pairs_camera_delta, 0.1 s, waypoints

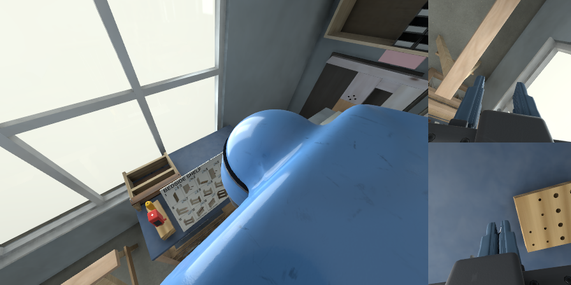R 188 48 1042, 7 55 83, 91 30 -28, 6. L -831 493 325, -27 64 72, -86 -50 12, 42. Base. Head -55 47. Camera 1761, 0 -68 -73

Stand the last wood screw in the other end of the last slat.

R: position x=-73 y=-20 z=-15 rotation rx=+0.6 ry=-0.4 rz=-0.4 grip=-1 | L: position x=+0 y=+0 z=+0 rotation rx=+0.0 ry=+0.3 rz=-0.2 | base forward=+0 left=+0 turn_left=+0.0 | head pan=+0.1 tilt=+0.0
